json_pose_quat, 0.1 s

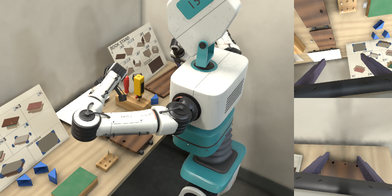R 461 -649 821, -6 -50 -86, -99 13 -1, 100. L 482 201 1062, 58 0 -82, -1 100 0, 128. Base. Camera -360 1035 1947, 45 -67 -59, -83 -56 0
{"right": {"position": [0.461, -0.649, 0.821], "rotation": [0.193, 0.638, -0.725, 0.174], "gripper": 0.100}, "left": {"position": [0.482, 0.201, 1.062], "rotation": [0.302, -0.002, 0.953, 0.002], "gripper": 0.128}, "base": [0.000, 0.000, 0.000]}

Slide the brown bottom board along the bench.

{"right": {"position": [0.462, -0.641, 0.832], "rotation": [0.192, 0.638, -0.725, 0.172]}, "left": {"position": [0.483, 0.200, 1.062]}}
